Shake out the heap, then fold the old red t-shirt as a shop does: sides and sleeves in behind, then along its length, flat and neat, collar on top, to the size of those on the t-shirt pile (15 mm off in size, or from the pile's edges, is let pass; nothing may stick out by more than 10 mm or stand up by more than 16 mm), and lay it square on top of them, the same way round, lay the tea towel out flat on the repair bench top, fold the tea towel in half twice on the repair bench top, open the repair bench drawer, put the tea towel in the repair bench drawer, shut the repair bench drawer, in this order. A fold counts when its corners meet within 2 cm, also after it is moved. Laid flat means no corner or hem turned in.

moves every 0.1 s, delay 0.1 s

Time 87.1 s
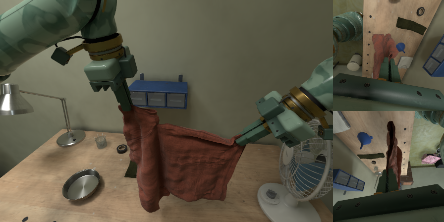C531 R541559322445580522488518402003e622543266 L473542330512597519512480597003e404521302 E507530

E471582
E478563
hold
hold
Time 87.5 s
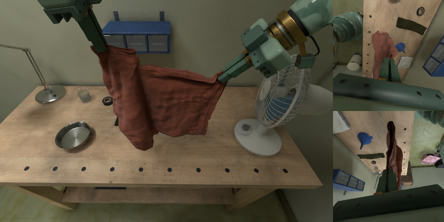C549 R530552329443580516499518402003e617537282 L462535330510597520501480598003e397515295 E501548

hold
hold
hold
hold
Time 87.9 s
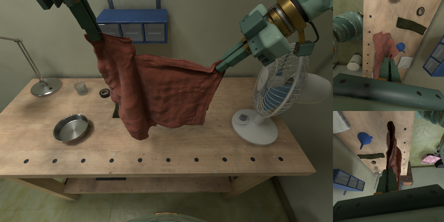C550 R529552330442580515500518402003e617536284 L461535330510597520500480598003e396514294 E500550

hold
hold
hold
hold
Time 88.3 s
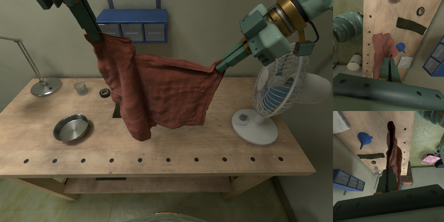C550 R529552330442580515500518402003e617536284 L461535330510597520500480598003e396514294 E500550

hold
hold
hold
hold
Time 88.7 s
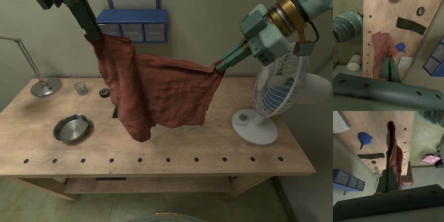C550 R529552330442580515500518402003e617536284 L461535330510597520500480598003e396514294 E500550

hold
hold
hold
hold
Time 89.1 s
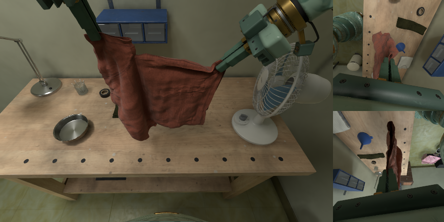C550 R529552330442580515500518402003e617536284 L461535330510597520500480598003e396514294 E500550

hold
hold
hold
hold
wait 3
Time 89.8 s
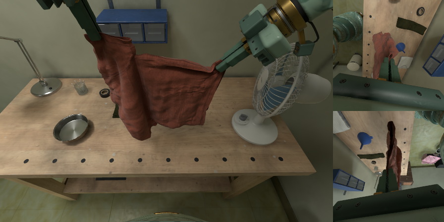C550 R529552330442580515500518402003e617536284 L461535330510597520500480598003e396514294 E500550

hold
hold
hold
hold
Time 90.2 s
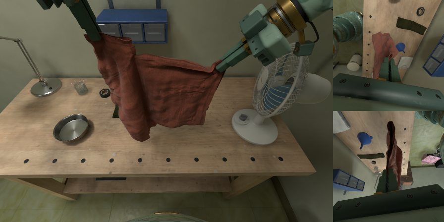C550 R529552330442580515500518402003e617536284 L461535330510597520500480598003e396514294 E500550

R502499500 L497499500
R505499500 L494499500
R506499500 L492500500
R506499500500500499500 L493500499
hold
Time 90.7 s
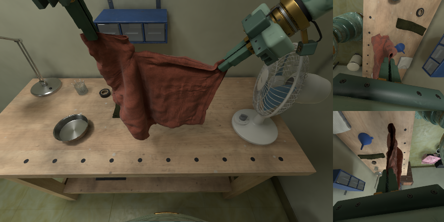C550 R531552330442580515500518402003e618536283 L459535330510597520500480598003e394514293 E500550

hold
hold
hold
R500485488 L499485488
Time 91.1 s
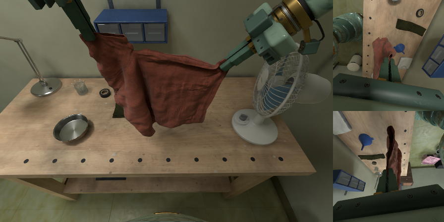C550 R532552330443581515500518402003e618536283 L458535330510597520500480598003e394515293 E500550

R500476481 L499476481
R500500505 L500500505
R501527530 L500526530
R500506511 L500506511
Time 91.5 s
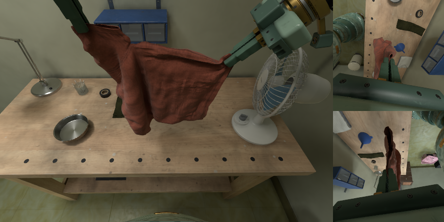C550 R532548329443581516500519402003e618534284 L458531329510597521500479598003e394512293 E500550

R500474479 L500475479
R501491489 L499491488
R501524517 L499523517
R499509509 L500509510
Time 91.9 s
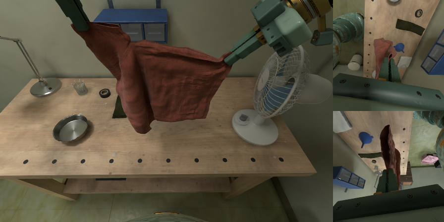C550 R532547329443581516500519402003e618534284 L458530329510597521500479598003e394511292 E500550

R499477483 L500477483
R501490490 L500489489
R501522514 L500521514
R500524517 L500524518
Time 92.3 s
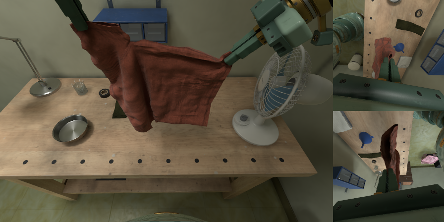C550 R532547328443581516500519402003e618534283 L458530328510597521500479598003e394510291 E500550

R500506502 L499506503
R501495490 L499495490
L500494487
hold
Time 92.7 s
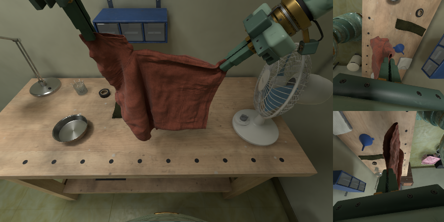C551 R532552330443581515500518402003e618536282 L458535330510597520500480598003e393513291 E500550

hold
hold
hold
hold
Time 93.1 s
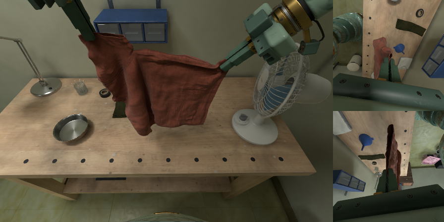C551 R532552330443581515500518402003e618536282 L458535330510597520500480598003e393513291 E500550

hold
hold
R500500501
hold
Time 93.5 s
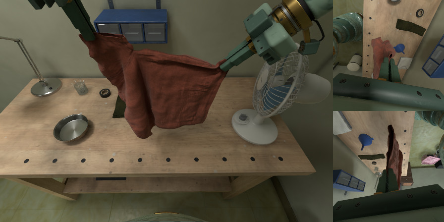C550 R532552330443581515500518402003e618537283 L458535330510597520500480598003e393513292 E500550

R500499499
hold
hold
hold
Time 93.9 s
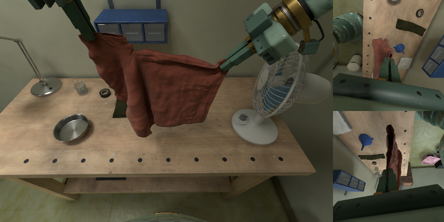C550 R532552330443581515500518402003e618536283 L458535330510597520500480598003e393513292 E500550

hold
hold
hold
hold
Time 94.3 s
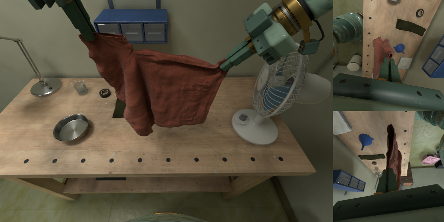C550 R532552330443581515500518402003e618536283 L458535330510597520500480598003e393513292 E500550

hold
hold
hold
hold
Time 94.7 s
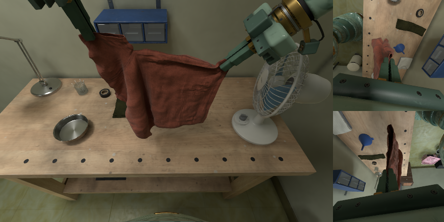C550 R532552330443581515500518402003e618536283 L458535330510597520500480598003e393513292 E500550

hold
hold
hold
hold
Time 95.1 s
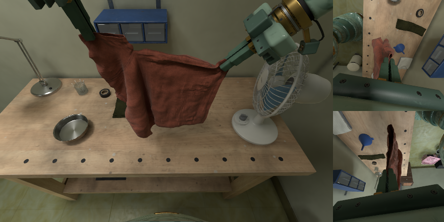C550 R532552330443581515500518402003e618536283 L458535330510597520500480598003e393513292 E500550

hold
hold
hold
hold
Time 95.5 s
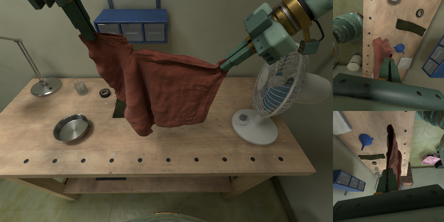C550 R532552330443581515500518402003e618536283 L458535330510597520500480598003e393513292 E500550

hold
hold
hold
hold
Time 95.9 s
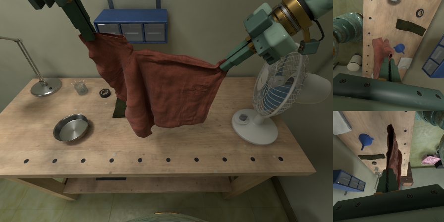C550 R532552330443581515500518402003e618536283 L458535330510597520500480598003e393513292 E500550

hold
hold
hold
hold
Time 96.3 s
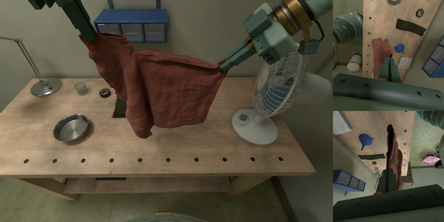C550 R532552330443581515500518402003e618536283 L458535330510597520500480598003e393513292 E500550

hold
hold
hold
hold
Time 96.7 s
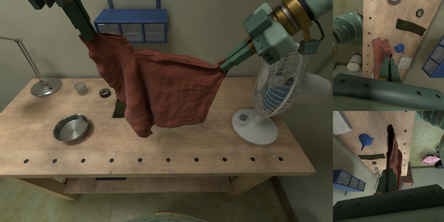C550 R532552330443581515500518402003e618536283 L458535330510597520500480598003e393513292 E500550

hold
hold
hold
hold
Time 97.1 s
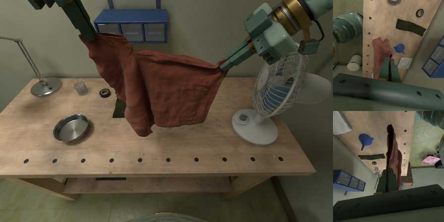C550 R532552330443581515500518402003e618536283 L458535330510597520500480598003e393513292 E500550

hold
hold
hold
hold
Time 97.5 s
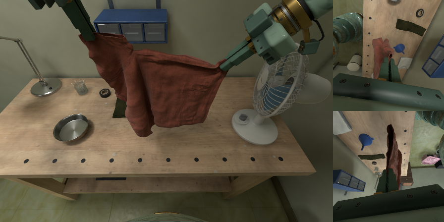C550 R532552330443581515500518402003e618536283 L458535330510597520500480598003e393513292 E500550

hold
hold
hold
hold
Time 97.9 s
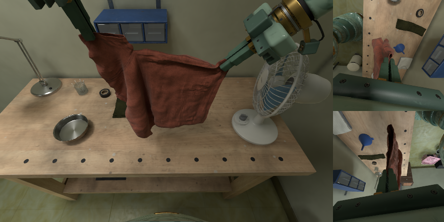C550 R532552330443581515500518402003e618536283 L458535330510597520500480598003e393513292 E500550

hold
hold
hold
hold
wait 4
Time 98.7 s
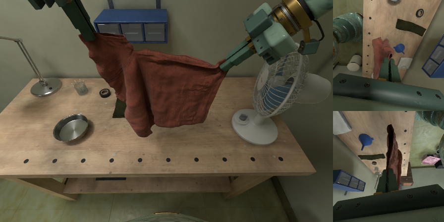C550 R532552330443581515500518402003e618536283 L458535330510597520500480598003e393513292 E500550

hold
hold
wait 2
R499495500500500501500 L500500499500499501500
R499490500 L501500499500499503500
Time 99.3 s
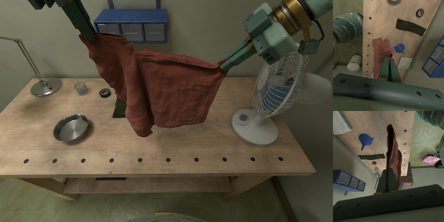C550 R532552330443581515500518402003e618536283 L458535330510597520500480598003e393513292 E500550

R499485499501500502500e500491499 L501499500500499505500
R498482499501500503500e501493499 L502499500500499506500
R498481499500500503500e499494501 L502499499501499506500
R498480500500499503500 L502500500500498506500
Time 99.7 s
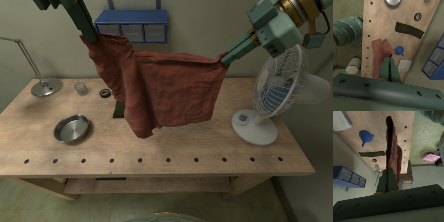C550 R531546330440579516499519402003e618534283 L459535330504598520500480598003e396510292 E500550

R498478500501499503500 L502499500500498507500
R498481499501500503500 L502500499500499507500
R499484499500500503500 L502499499500499505500
R499489500500500502500 L502500499500499503500e505491498
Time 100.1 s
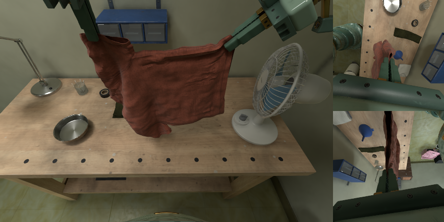C550 R530538330437576516499520402003e616532284 L460535330493598520500480598003e400506293 E500550

R499494500
hold
hold
L500499500
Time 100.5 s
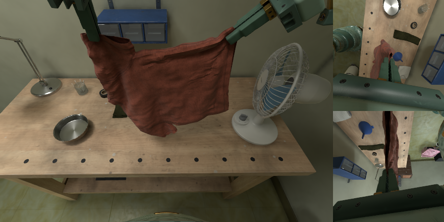C550 R530534330436575516499520402003e616531284 L460535330490597520500480598003e401503292 E500550

hold
hold
hold
hold
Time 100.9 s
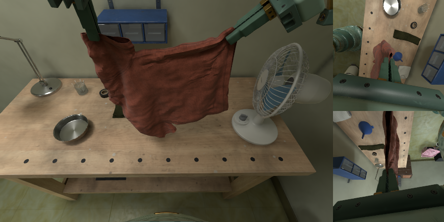C550 R530535330436575516499520402003e616531284 L460535331491597520500480598003e401503292 E500550

hold
hold
hold
hold
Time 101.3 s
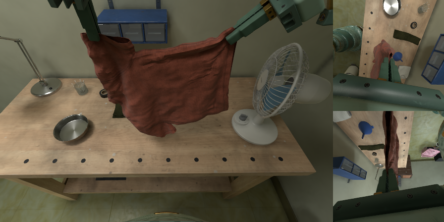C550 R530535330436575516499520402003e616531284 L460535331491597520500480598003e401504292 E500550

hold
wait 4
B499503500
B496511500
B492521500
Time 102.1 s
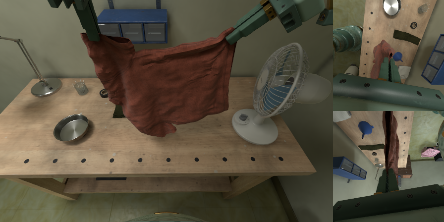C550 R530535330435575516499520402003e616531284 L460535330490597520500480598003e401503292 E500550

B489530500
B488535500
B488535499
B490529499
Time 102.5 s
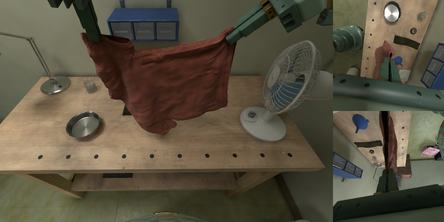C550 R530534330436575516499520402003e619531285 L460535331491597520500480598003e404504293 E500550

B493520500
L504499500500500501500 B496509500
hold
hold
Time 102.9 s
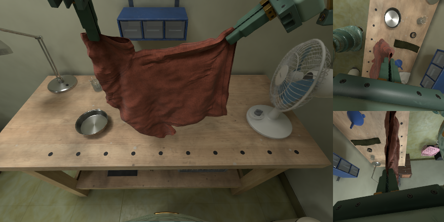C550 R530534330436575516499520402003e617531285 L460535330490597520500480598003e402503293 E500550

L501500500
hold
hold
hold
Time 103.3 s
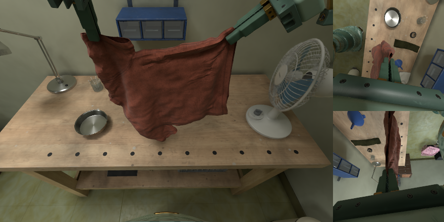C550 R530535330436575516499520402003e616531284 L460535330490597520500480598003e402503292 E500550

hold
hold
hold
hold
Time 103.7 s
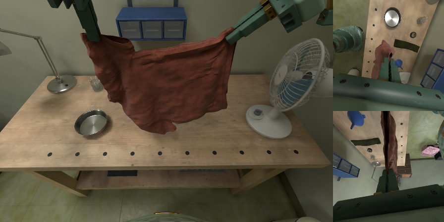C550 R530535330436575516499520402003e616531284 L460535330490597520500480598003e401503292 E500550

R500499492499500500500 L500500492500500499500
R500500484498500499500 L500500483499500498500
R500500475496500499500 L500500474499501497500
R499500469495500499500 L499500469499501497500
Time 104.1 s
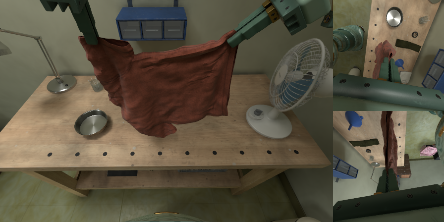C550 R530535326436576514499518402003e617531283 L460535326492598520500480598003e400503291 E500550

R499501468495500499500 L499501468498501496500
R500502470494500498500 L500502470498501496500
R500503473494500498500 L501504473498501496500
R500504475494499499500 L501504476498501496500
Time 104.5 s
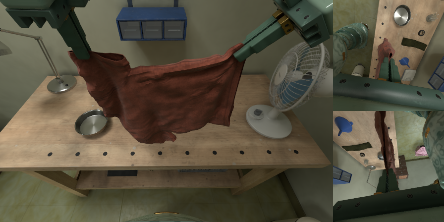C550 R530536313438578508499510400003e620531280 L460536313498598518500482598003e394502287 E500550

R500504478494499499500 L500504478498500496500
R500504481495500499500 L500504481498500496500
R500506485496500499500 L500506485498501497500e494507499
R500508488497499499500 L500509488e496508501
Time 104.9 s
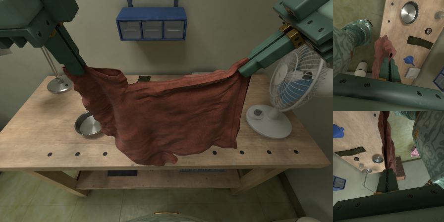C550 R530538304439579502499502400003e621531278 L460538304504599516500484599003e389504284 E500550

R500513490 L501514490
R500519491499500500500 L501519491
R500524491 L500524492
R500527492 L500527493
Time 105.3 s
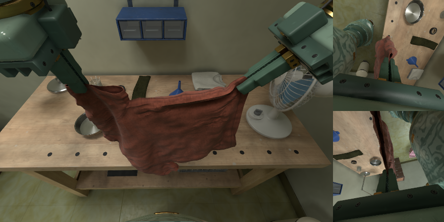C550 R530545300440580500500500400003e623534276 L460545300504599515500485599003e388507284 E500550

R500529493 L500529494
R500529495 L500529496
R500529497 L500528497
R501528498 L499527499
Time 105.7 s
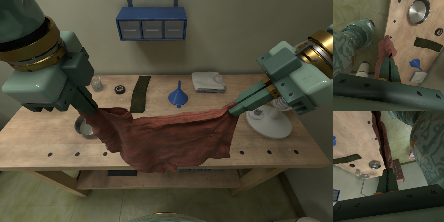C550 R530556298440580500500500400003e626539272 L460557298504599515500485599003e386514286 E500550

R501528499 L499528500
R500530500 L500530500
R500531500 L500531500e498526506
R500531500 L500531500
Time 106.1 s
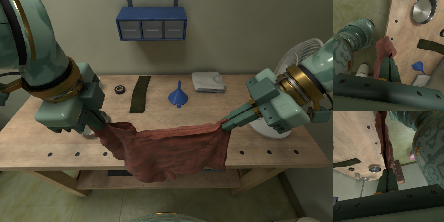C550 R530569298440580500500500400003e627544268 L460569298504599515500485599003e385522289 E500550

R500532500 L500532500
R501531500 L500531500
R501530500 L500530501
R500529501500500499500 L500529501
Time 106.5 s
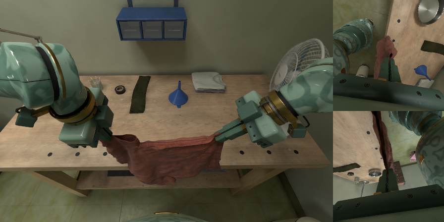C550 R530585298439580500500500400003e628549266 L460585298505599515500485599003e385534290 E500550

R500527501 L499526501
R500524501 L499524501
R501520501e500503499 L500520502
R501516502 L500516502
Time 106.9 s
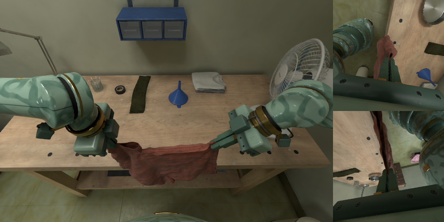C550 R530596299440580500500499400003e628553265 L460597299505599515500485599003e385543290 E500550

R501513506501500499500 L500513505499500501500
R500511509502500497500 L499511508498500503500
R500509514502500497500 L499509514497499504500
R500508519501500497500 L500507519497499504500
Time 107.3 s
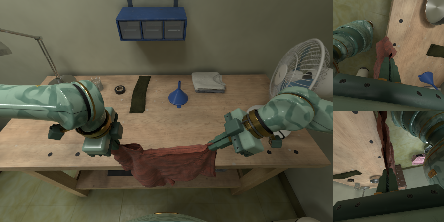C550 R530602302442581501500501400003e627555266 L460602302502599513500487599003e386547291 E500550

R501507523501500497500 L500506523498500504500
R500506525502500497500 L500506525498500504500
R500507526502501496500 L500506526498500503500
R500507526502501496500 L500506527498499503500e511506507
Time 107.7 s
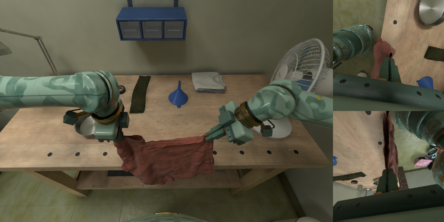C550 R530605312445584503500503400003e623557272 L460606312496600508500492600003e390548294 E500550

R501507524502500497500 L500506525498499504500
R501508522502500497500 L500507522498500504500
R501509519 L500507519
R500509517 L501508516500500501500
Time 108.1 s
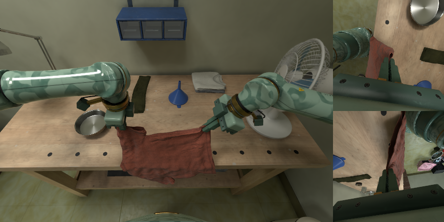C550 R530609323449586505500506400003e618558278 L460609323490599505500495600003e396549297 E500550

R500509515 L501508515
R501510515 L501508515
R502511515 L500509515
R501512514 L501509515
